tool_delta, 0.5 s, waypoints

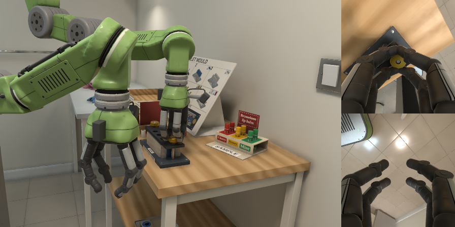R -98 272 480, 0 100 0, 94 0 -33, 28, tips 18 -22 147, 18 22 147, -18 22 147, -18 -22 147. L 19 270 733, 0 100 0, -33 0 -94, 0, tips 20 3 144, 18 -4 146, -18 -2 144, -18 4 145. Base. Camera 346, 1 26 96, 100 -4 0

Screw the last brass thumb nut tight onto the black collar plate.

R500500500500500500501t500500500i500501500m500500500r500500500 L500500499500500607501t499500498i500508494m500503497r500495496 B500500500
